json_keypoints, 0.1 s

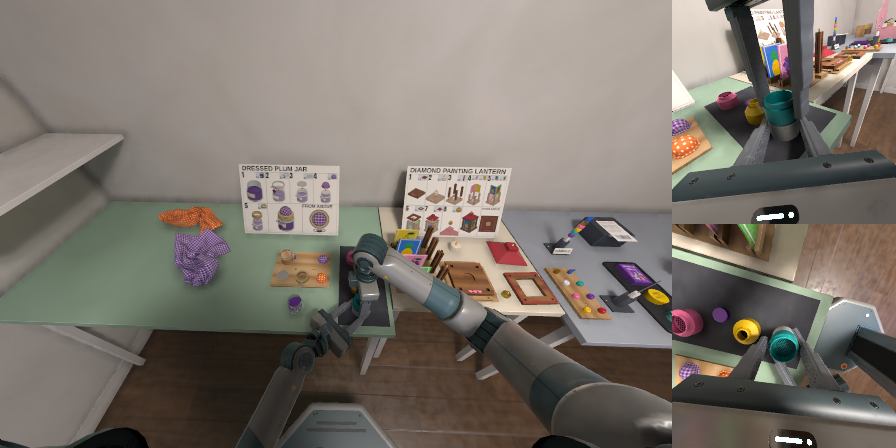R 467 -76 61, 0 0 -100, -100 -10 0, 62. L 466 -74 19, 67 -67 -31, -71 -71 0, 50. Base. Camera 135 1 747, 71 1 -71, 1 -100 0
{"right": {"points": [467.0, -76.2, 181.0, 507.7, -72.1, 61.0, 425.9, -80.0, 61.1]}, "left": {"points": [385.4, 6.6, 55.6, 441.5, -98.9, 18.7, 491.0, -49.2, 18.7]}, "base": [0.0, 0.0, 0.000]}

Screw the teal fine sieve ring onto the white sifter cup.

{"right": {"points": [467.0, -76.0, 181.0, 510.7, -70.9, 61.2, 424.1, -80.4, 60.9]}, "left": {"points": [385.1, 6.2, 55.7, 444.5, -95.9, 18.7, 487.6, -52.7, 18.8]}, "base": [0.0, -0.2, 0.000]}
